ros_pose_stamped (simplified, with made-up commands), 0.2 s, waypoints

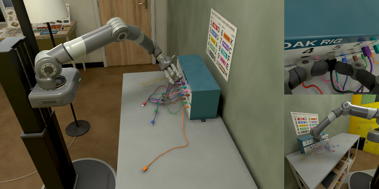R 767 270 143, 60 -51 -62, -32 -86 39, 10, tips 0 -18 158, 30 105 171, 0 16 160, -30 106 171. Base. Camera 510 -1015 893, 0 83 -55, 100 -4 -5
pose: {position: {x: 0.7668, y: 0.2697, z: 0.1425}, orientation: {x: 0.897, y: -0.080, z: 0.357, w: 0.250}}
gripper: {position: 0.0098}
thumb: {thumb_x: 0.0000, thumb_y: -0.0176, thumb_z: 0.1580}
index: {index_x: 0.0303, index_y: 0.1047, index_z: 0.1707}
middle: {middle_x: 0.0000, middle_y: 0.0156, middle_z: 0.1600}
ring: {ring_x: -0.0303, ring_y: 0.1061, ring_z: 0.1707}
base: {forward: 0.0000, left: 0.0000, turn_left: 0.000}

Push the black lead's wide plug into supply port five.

pose: {position: {x: 0.7679, y: 0.2698, z: 0.1425}, orientation: {x: 0.900, y: -0.076, z: 0.349, w: 0.250}}
gripper: {position: 0.0000}
thumb: {thumb_x: 0.0000, thumb_y: -0.0165, thumb_z: 0.1568}
index: {index_x: 0.0303, index_y: 0.1048, index_z: 0.1707}
middle: {middle_x: 0.0000, middle_y: 0.0109, middle_z: 0.1578}
ring: {ring_x: -0.0303, ring_y: 0.1054, ring_z: 0.1705}
base: {forward: 0.0000, left: 0.0001, turn_left: 0.000}
